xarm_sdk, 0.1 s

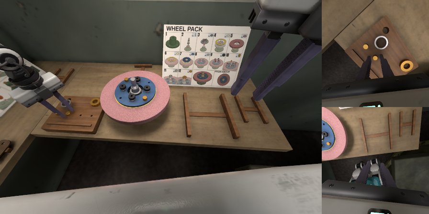R 300 -210 303, 0 0 -100, -42 -91 0, 35. L 468 388 56, 0 0 -100, 78 -62 0, 30. Base. Head -5 54. Camera 143 -7 484, 58 -6 -81, -9 -100 0
right.set_servo_cartesian([300.0, -210.5, 302.8, -180.0, -0.1, -24.6])
right.set_gripper_position(233)
left.set_servo_cartesian([468.1, 388.5, 55.9, -179.8, -0.1, 51.4])
left.set_gripper_position(202)
base.move(0.0, 0.0, 0.0)
head.move(-5.4, 54.0)

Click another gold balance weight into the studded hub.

right.set_servo_cartesian([299.8, -210.6, 302.8, -180.0, -0.1, -24.6])
left.set_servo_cartesian([468.0, 387.5, 45.9, -179.9, -0.1, 51.4])
base.move(0.1, 0.0, 0.0)
head.move(-5.5, 54.1)
